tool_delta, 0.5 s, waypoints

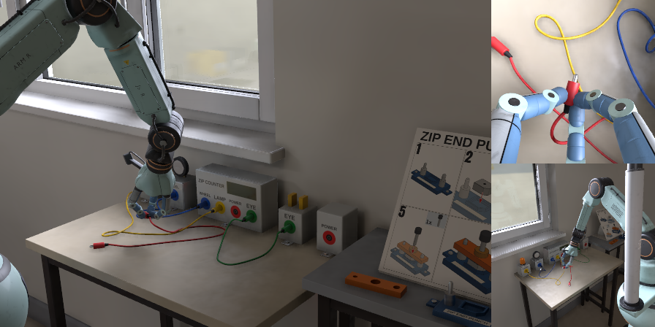R -255 583 1460, -27 90 33, 88 9 47, 5, tips 0 -15 145, 5 6 145, -5 7 142. Base. Camera 653, -1 30 95, 100 3 0

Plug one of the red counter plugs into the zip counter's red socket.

R450610476456514607529t500532478i467479464m528480471 B500500500
